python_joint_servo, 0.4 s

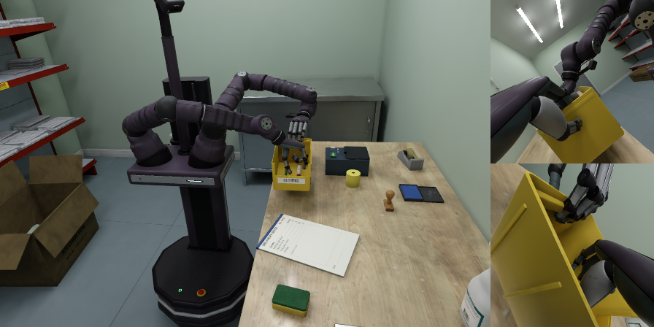R joints -55 79 46 81 -81 25 12, 137 563 108, 18 21 -96, -48 87 10, 29, tips 15 10 140, 15 73 141, 6 35 80, -9 32 71, -22 32 63. L joints 3 -69 -74 107 8 80 -99, 22 536 172, 65 -14 -75, -74 15 -66, 2, tips 16 -32 139, 20 -53 140, 5 -46 141, -13 -45 136, -28 -56 120. Torso joints 573. Camera 1359 629 774, -86 -20 -46, -19 98 -7
right.servo_j([-0.963, 1.385, 0.801, 1.405, -1.411, 0.443, 0.209])
right.gripper.move(0.029)
right.move_thumb(0.015, 0.010, 0.140)
right.move_index(0.015, 0.073, 0.141)
right.move_middle(0.006, 0.035, 0.080)
right.move_ring(-0.009, 0.032, 0.071)
right.move_little(-0.022, 0.032, 0.063)
left.servo_j([0.045, -1.208, -1.289, 1.874, 0.139, 1.402, -1.725])
left.gripper.move(0.002)
left.move_thumb(0.016, -0.032, 0.139)
left.move_index(0.020, -0.053, 0.140)
left.move_middle(0.005, -0.046, 0.141)
left.move_ring(-0.013, -0.045, 0.136)
left.move_little(-0.028, -0.056, 0.120)
torso.move(0.573)

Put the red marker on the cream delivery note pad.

right.servo_j([-0.966, 1.388, 0.785, 1.410, -1.427, 0.424, 0.230])
right.gripper.move(0.028)
right.move_thumb(0.015, 0.012, 0.140)
right.move_index(0.015, 0.070, 0.141)
right.move_middle(0.007, 0.035, 0.080)
left.servo_j([0.043, -1.215, -1.290, 1.871, 0.143, 1.406, -1.728])
left.gripper.move(0.000)
left.move_thumb(0.011, -0.048, 0.134)
left.move_index(0.020, -0.046, 0.137)
left.move_middle(0.005, -0.037, 0.135)
left.move_ring(-0.012, -0.043, 0.135)
left.move_little(-0.027, -0.057, 0.121)
